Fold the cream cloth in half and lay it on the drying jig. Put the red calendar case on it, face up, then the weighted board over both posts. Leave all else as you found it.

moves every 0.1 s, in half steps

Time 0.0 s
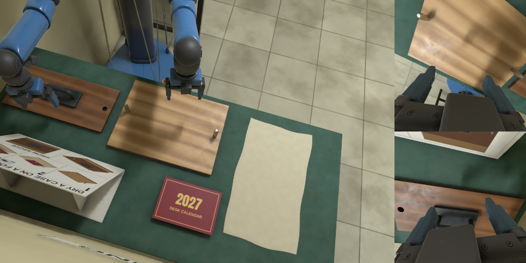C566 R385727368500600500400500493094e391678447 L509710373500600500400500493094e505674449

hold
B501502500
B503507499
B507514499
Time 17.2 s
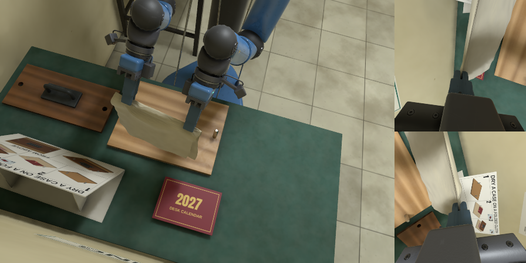C566 R470670342475577441470436430003e487676439 L512670324474577441530564571003e561679406

hold
hold
hold
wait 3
R498514497500496500500 L501514502500496500500
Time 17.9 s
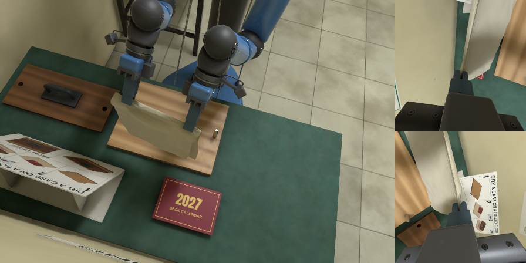C566 R470670342475577441470436429003e487676439 L512670324474577441530564571003e561679406

R494532492500492500500 L501532504500492500500
R492556489500488500500 L503556510499486498500
R491574491498484501500 L505578516499482498500
R496586508498486501500 L507588527499486498500
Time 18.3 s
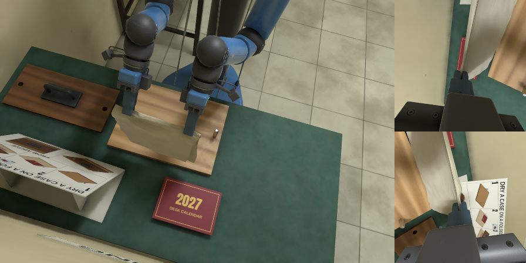C566 R469684340482577438478436427003e486679444 L512684327481577439522564573003e564683414

R502588526498492501500 L510588537500490500500
R509586543 L515584548498496501500
R514582554497500502500 L518580556496498501500
R516576563494500502500 L520576562496500501500
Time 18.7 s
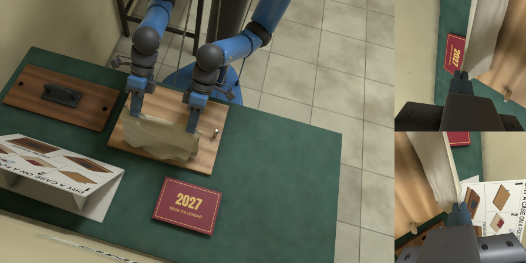C566 R471703350483575437480434427003e487686459 L515703338483575437520566573003e573689428

R518574569494500502500 L521574566496500501500
R517570571494500502500 L521570569494500502500
R517568571494500502500 L520568572493500500500
R519568573 L521568574
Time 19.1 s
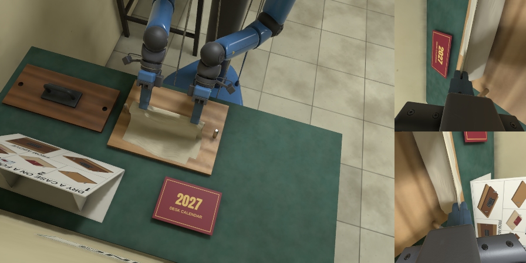C566 R475719365482573434481431430003e489691480 L519718353482572433519569570003e586692443

R520568575496502501500 L523568572496500501500
R520566575494502502500 L523566572496500501500
R518566576 L521566574496500501500
R517564574497500502500 L520564572
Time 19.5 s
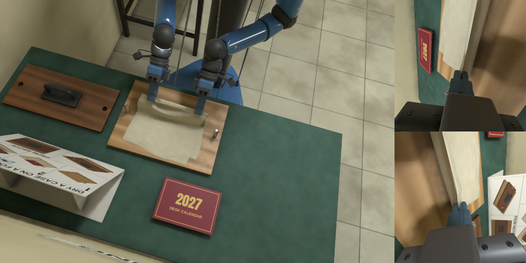C566 R480733382481570432481429432003e490691499 L524733369481570431519571567003e600690453

R516558570 L521558569498500501500
R515546558498500501500 L517546557
R511534546 L515536544
R507522530 L511522529
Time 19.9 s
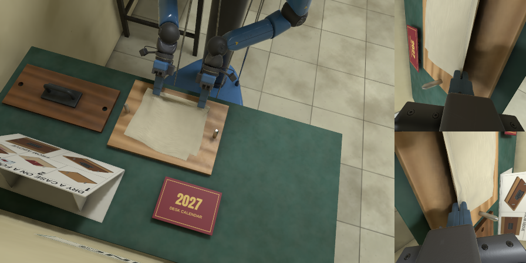C566 R483742393481570431482428433003e488689512 L527742381481569431519572567003e609688455

R503512518500500500519 L507512517500498500519
hold
L501500502500500497500
R500496500 L500496500
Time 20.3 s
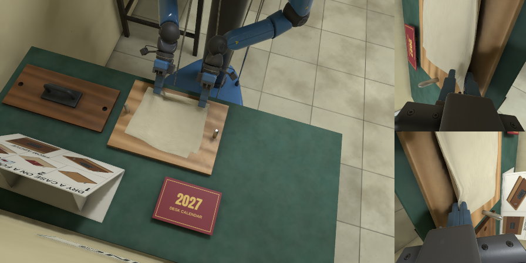C566 R483743395481570431482428433010e488689514 L528743382481569431519572567022e611688454

R500494500 L499494498500500500500
hold
hold
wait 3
R502494506500500500505 L501494509502500499506
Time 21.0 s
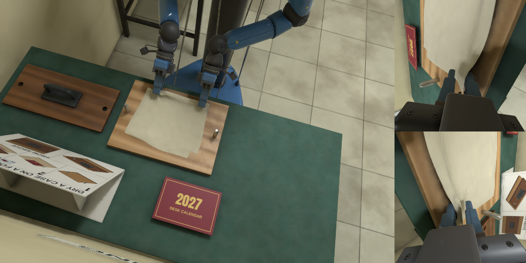C566 R483743395481570431482428433022e488689514 L528743382481569431519572567022e611688454

R505486516502500499508 L505488516503500500512
R507476530506500498500 L509478526504500499500
R504468539509500499500 L511466529508500497518
R489454543510500497500 L511456509508500497500
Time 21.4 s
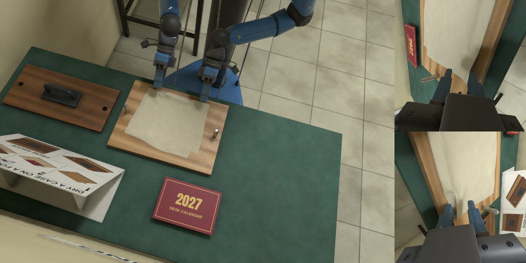C566 R484738400482572433481431430030e487687519 L529738387482572433519569570039e614687454

R471444541512500496500 L512450479509500499506
R454442539515500497500 L510450449
R440444536516502495500 L504456428504500499505
R434454538519502496500 L495468412502500499500
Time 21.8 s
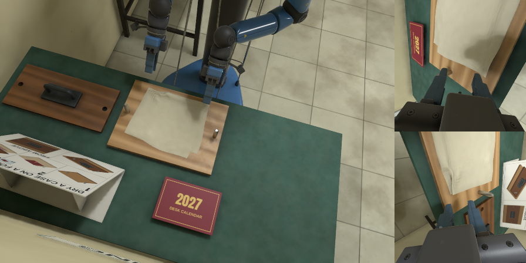C566 R475725410484580442479440423030e494686523 L531727377482576437520565573050e608688458

R431464541521500495500 L489480404497500500505
R428470540521500495500 L486488399493498500500
R428472540519500496500 L485492397493498500505
R426472541521500495500 L483494399494500502500
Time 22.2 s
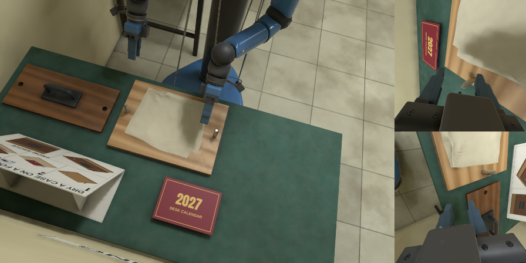C566 R460718419488588454477453415030e502688514 L529724355483574435520568571060e594691451

R429472542521502495500 L484494400494500502500
R442478535518502497500 L484500400494500502500
R456484525513500498500 L483508401494500502500
R475490513 L484520403496500501500
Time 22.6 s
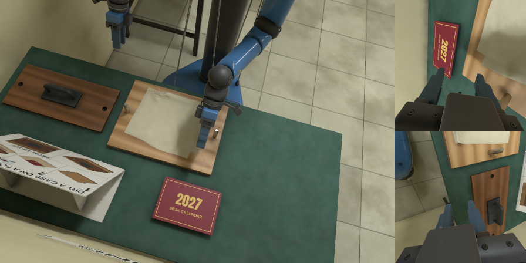C566 R447712427491593465476464410030e500690502 L525724333481571432519571568060e582691437

R489496505 L483528406496500501500
L484530410496500501500
L487528418
L490522438498500501500
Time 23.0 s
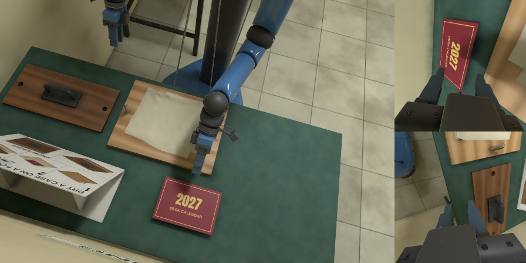C566 R446712427491594466475465410030e499691501 L522730312481569430519572566060e574688422

L492514461498500501500
R500500500502500499500 L494508485
hold
hold
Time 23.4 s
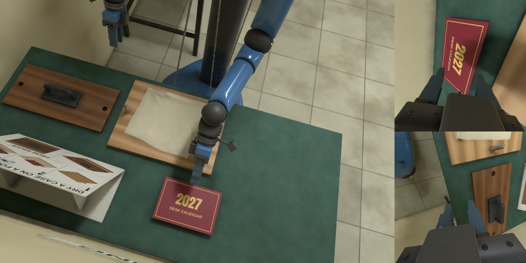C566 R445712427491594467475466409030e499691500 L521732307481568430518573566060e572686417

hold
hold
L500500500
L493502510502502499500
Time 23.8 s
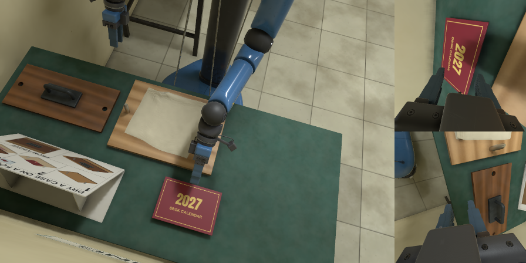C566 R445712427491594467475466409030e499691500 L521733307481568430518573566060e572686418

L480506530508504497500
L462510553516508495500
L445516574522510494500
L449528572522510494500
